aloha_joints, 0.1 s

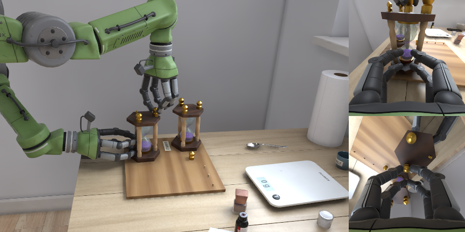R joints -34 20 50 32 134 129 35, 521 103 158, 0 0 -100, -68 74 0, 11, tips 18 -14 145, 18 14 146, -18 6 145, -18 -5 146. L joints -51 -19 -6 94 70 66 1, 438 85 49, 98 11 -16, 11 -99 1, 13, tips 18 15 146, 18 -15 146, -18 -16 146, -18 15 146. Torso joints 722. Base. Camera 414 -733 506, 16 90 -41, 99 -16 4
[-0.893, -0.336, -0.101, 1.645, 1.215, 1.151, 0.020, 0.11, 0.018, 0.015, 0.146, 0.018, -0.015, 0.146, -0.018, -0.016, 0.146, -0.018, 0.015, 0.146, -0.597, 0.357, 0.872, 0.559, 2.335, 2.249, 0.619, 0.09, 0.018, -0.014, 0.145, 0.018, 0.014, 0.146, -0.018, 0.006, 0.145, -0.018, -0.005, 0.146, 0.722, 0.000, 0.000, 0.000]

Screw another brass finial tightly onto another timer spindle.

[-0.889, -0.336, -0.107, 1.634, 1.228, 1.142, 0.030, 0.11, 0.018, 0.015, 0.146, 0.018, -0.015, 0.147, -0.018, -0.018, 0.148, -0.018, 0.016, 0.147, -0.579, 0.374, 0.800, 0.644, 2.305, 2.297, 1.050, 0.00, 0.018, -0.005, 0.142, 0.018, -0.002, 0.139, -0.018, -0.008, 0.139, -0.018, 0.009, 0.138, 0.722, 0.000, 0.000, 0.000]
